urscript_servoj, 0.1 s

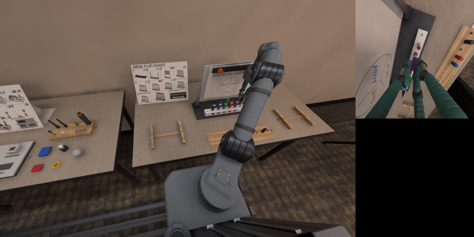R joints 43 -6 44 56 -26 93 145, 559 -381 168, 5 1 -100, -50 -87 -3, 18. Torso joints 688. Base. Camera 14 156 735, 60 -11 -79, -17 -98 0
servoj([0.7432, -0.1004, 0.7674, 0.9730, -0.4530, 1.6306, 2.5257])
rq_move(218)
set_torso([0.688])
set_base([0.000, 0.000, 0.0000])

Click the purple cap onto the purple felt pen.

servoj([0.7439, -0.1009, 0.7685, 1.0443, -0.4119, 1.5310, 2.5627])
rq_move(255)
